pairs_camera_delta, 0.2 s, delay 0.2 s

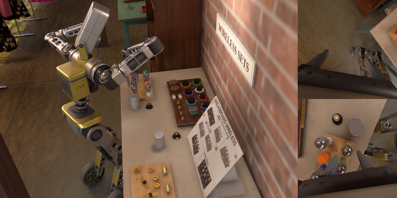R -102 -107 2045, 13 86 50, -81 38 -44, 58. L -385 -339 2298, 8 81 58, 63 41 -66, 110. Base. Camera 1216, -7 -81 -58

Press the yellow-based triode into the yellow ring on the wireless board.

R: position x=+7 y=+40 z=+20 rotation rx=+0.0 ry=+0.0 rz=+0.1 | L: position x=+0 y=+0 z=+0 | base forward=+0 left=+0 turn_left=+0.0
